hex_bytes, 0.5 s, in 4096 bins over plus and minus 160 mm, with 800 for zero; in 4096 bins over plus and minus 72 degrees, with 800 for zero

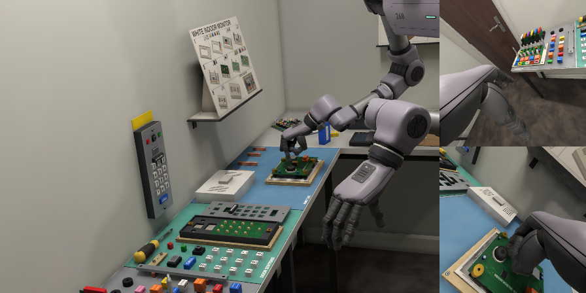R 178 629 1758, -17 98 4, -96 -17 22, 0, tips 21 44 81, 20 47 124, 5 44 74, -11 40 67, -27 37 60. L 204 483 908, 0 100 0, 93 0 36, 96, tips 15 12 123, 26 -105 124, 5 -106 125, -16 -106 122, -40 -102 103. Base. Camera 706, -3 30 95, 99 11 0

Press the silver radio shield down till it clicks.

41A80E83B800800800FFF800800800800800800800800800800800800800800800800800800800800800000800800800800800800800800800800800800800800800800800800
